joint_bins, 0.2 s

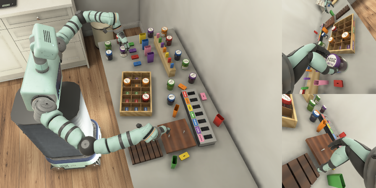R joints 78 64 -48 59 116 -78 0, 674 -358 983, 0 0 -100, 87 50 0, 72, tips 12 -3 105, 18 81 105, 3 82 105. L joints 62 81 -29 106 126 -85 15, 508 269 1037, 0 0 -100, -64 77 0, 39, tips 13 -12 105, 18 -64 105, 3 -62 105. Torso joints 199. Base. Camera 520 -878 2158, 5 56 -82, 100 -9 0

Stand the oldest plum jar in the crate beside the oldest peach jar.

128 128 128 129 128 128 128 228 128 128 128 128 128 128 128 128 128 150 107 111 134 110 125 158 76 128 128 128 128 128 128 128 128 128 128 128 128 128
